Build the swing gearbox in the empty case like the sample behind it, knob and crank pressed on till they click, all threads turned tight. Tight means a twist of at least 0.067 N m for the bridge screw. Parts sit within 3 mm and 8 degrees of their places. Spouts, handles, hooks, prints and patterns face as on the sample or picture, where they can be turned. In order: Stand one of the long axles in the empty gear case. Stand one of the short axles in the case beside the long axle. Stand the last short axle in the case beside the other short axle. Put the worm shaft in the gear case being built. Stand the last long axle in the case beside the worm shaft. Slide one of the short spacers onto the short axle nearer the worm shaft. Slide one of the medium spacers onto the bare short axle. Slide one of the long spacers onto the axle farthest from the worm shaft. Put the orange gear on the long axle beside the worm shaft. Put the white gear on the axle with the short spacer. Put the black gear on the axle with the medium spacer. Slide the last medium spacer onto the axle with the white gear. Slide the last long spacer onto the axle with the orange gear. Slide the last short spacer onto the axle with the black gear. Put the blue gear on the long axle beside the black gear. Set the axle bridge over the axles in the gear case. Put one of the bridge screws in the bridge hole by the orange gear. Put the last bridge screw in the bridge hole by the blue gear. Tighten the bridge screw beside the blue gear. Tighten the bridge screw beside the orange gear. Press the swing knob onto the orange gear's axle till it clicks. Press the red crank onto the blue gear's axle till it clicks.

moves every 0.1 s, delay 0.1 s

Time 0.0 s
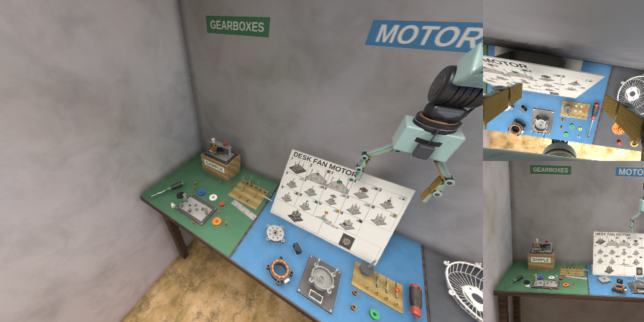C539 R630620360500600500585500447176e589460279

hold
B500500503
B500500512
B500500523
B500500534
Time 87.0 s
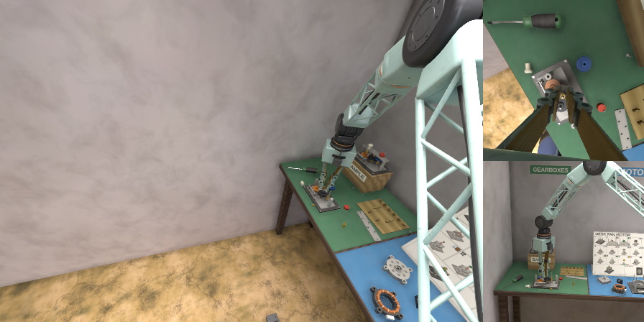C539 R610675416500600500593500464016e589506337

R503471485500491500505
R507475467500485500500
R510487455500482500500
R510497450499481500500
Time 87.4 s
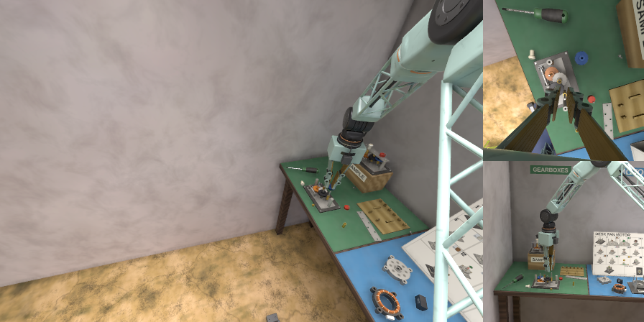C539 R612665406500600501598500481020e589496329

R510507449498481500500
R510512449498481500500
R510516450498481500500
R510522453498482500500
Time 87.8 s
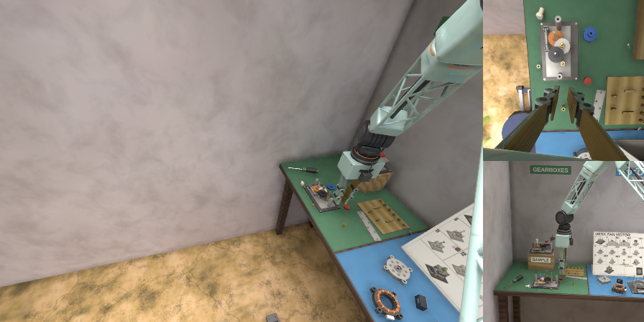C539 R617668384500600502600499510021e593488319

R508525461498484500500
R505525474498487500500
R503519486498491500500
hold
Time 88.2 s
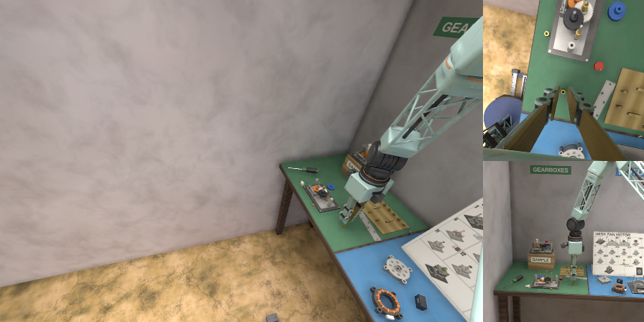C539 R620678369500600501595500532021e599488317

R500500499
hold
hold
R500507500
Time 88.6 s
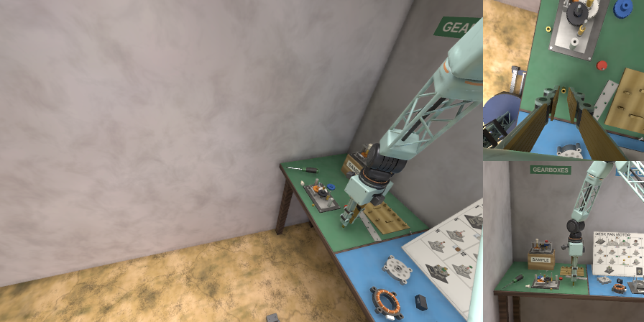C539 R620679368500600500594500534021e599490318

R500514500
R501516501
R500511500
R500505500
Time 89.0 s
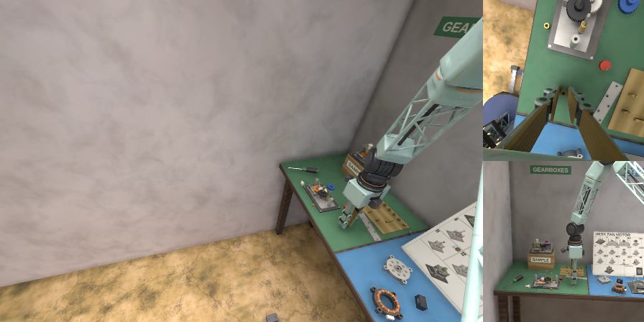C539 R620685369500600499594500534021e601493321

hold
hold
R500500500500500500479
hold
hold
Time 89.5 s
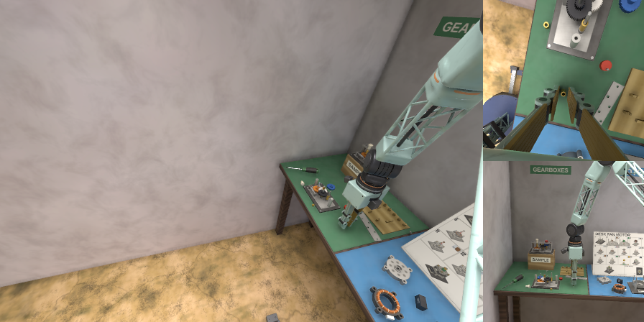C539 R620685369500600500594500534021e601494322

hold
hold
hold
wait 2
R499487502
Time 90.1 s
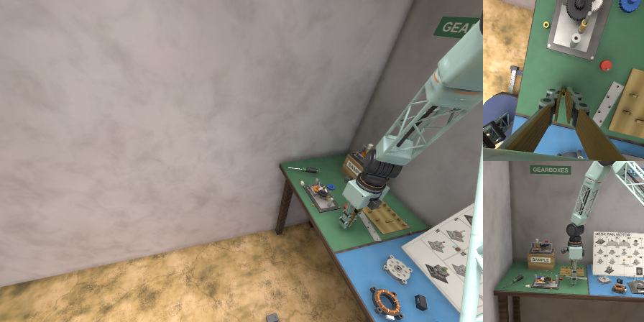C539 R620685369500600500594500534010e601494322

R498474507500499500500
R494466518
R491469530500499500500
R488472538
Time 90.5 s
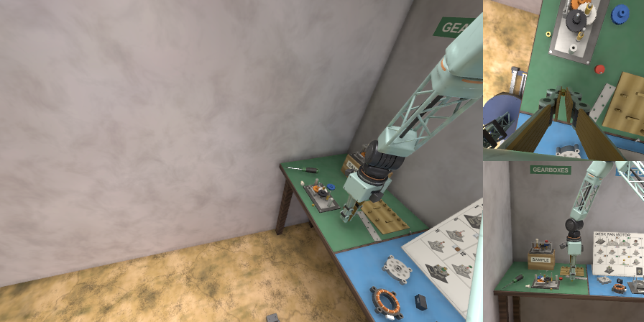C539 R619676373500600501594500534010e597489318

R487476541500499500500
R487480543
R486482544501498500500
R486484545
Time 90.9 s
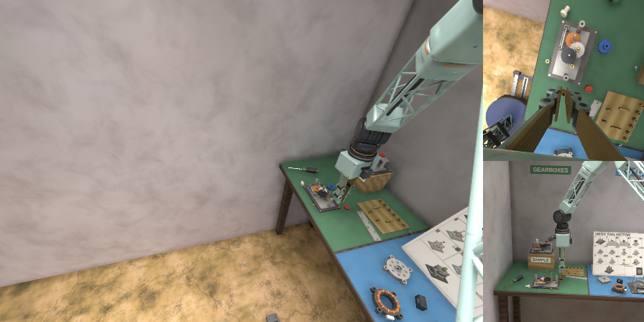C539 R614664390500600499593500535010e590488320

R486487546
R486492547502499501500
R486499545
R490510532502499500500
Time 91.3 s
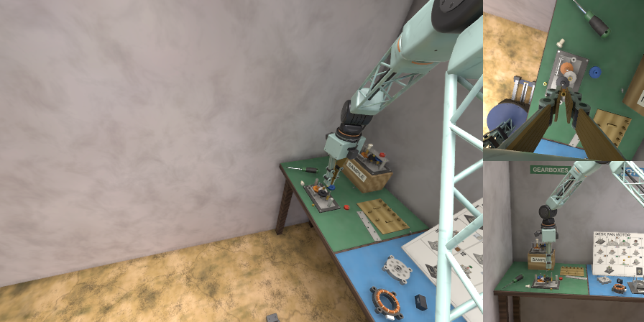C539 R607658410500600499593500537010e585494327

R494519518502499500500
R498519507
R500514501
R500507499
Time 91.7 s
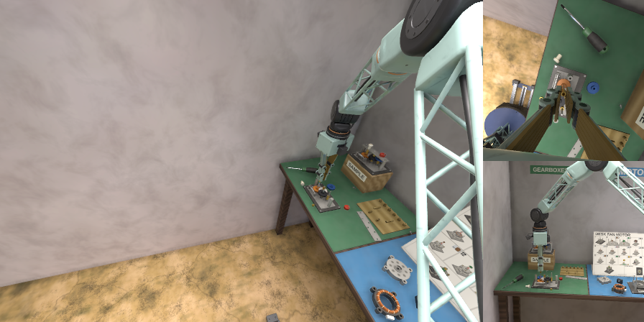C539 R604664419500600499592500538010e584501334

hold
R500500500
hold
R500502500
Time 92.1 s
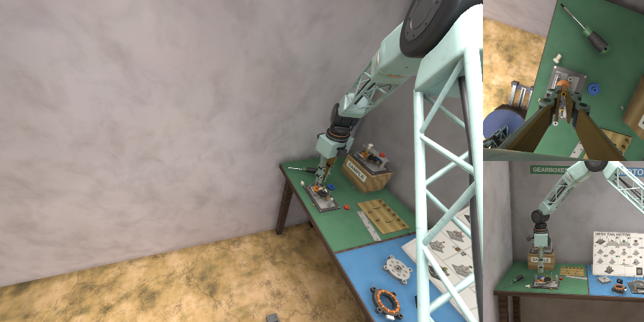C539 R604666419500600500592500538010e584502335

R500511500
R500521500
R500523501
R500517500
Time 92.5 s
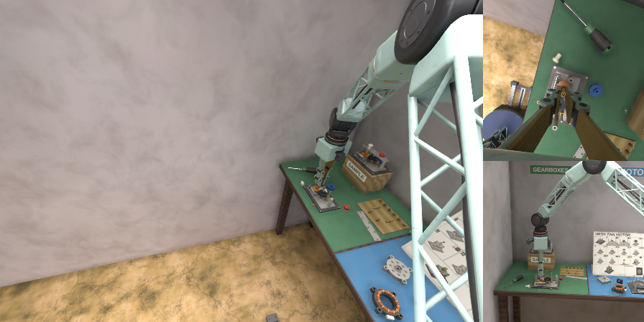C539 R604672419500600500592500538010e585504337

R500508500
hold
hold
R500501500500500500510
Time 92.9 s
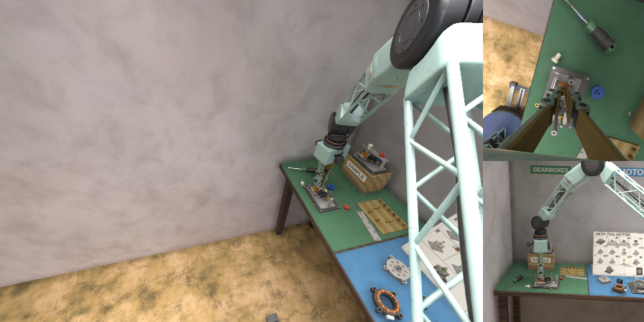C539 R604675420500600500592500538010e585507339

R500501500500500500506
hold
hold
R500492500
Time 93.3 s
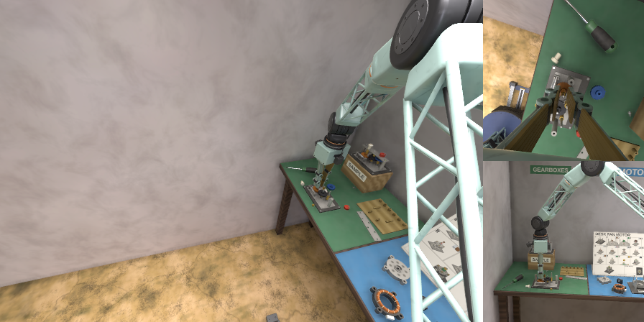C539 R604675420500600500592500538016e585507339

R500478500
R497472494500492500500
R491478484500478500500
R486491476499468500506
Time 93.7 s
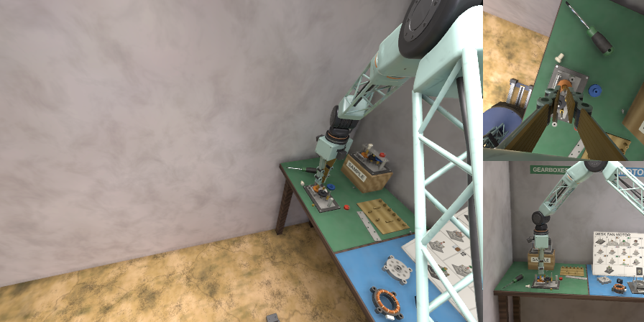C539 R603667418500600501588500547016e584502335

R484501473499465500500
R483510472499464500500
R484514473499464500500
R486519476499464500500
